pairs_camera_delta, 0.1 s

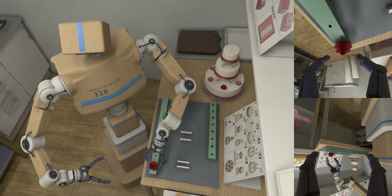R -245 415 1289, 86 -2 52, -37 -73 58, 126, tips 0 -74 146, 0 74 147. L 35 365 1250, -21 86 46, 81 42 -41, 69, tips 0 43 146, 0 -43 147. Base. Camera 1322, -11 -58 -81

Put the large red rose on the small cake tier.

R: position x=+0 y=+0 z=+0 rotation rx=+0.0 ry=-0.1 rz=+0.0 thumb thumb_x=+0 thumb_y=+0 thumb_z=+0 index index_x=+0 index_y=+0 index_z=+0 | L: position x=+3 y=+9 z=+12 grip=-8 thumb thumb_x=+0 thumb_y=-4 thumb_z=+0 index index_x=+0 index_y=+5 index_z=+0 | base forward=+0 left=+0 turn_left=+0.0
